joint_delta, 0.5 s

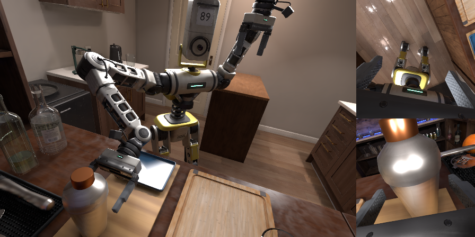R joints -36 119 8 113 -164 72 125, 498 -534 1079, 65 -72 -24, -74 -67 0, 109. L joints 160 5 -121 56 158 -115 47, 338 50 1403, 0 0 -100, 0 -100 0, 110. Torso joints 442. Base. Camera 806 -524 1465, -74 46 -48, 47 87 11

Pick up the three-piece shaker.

R449520515420499439518500 B500500500
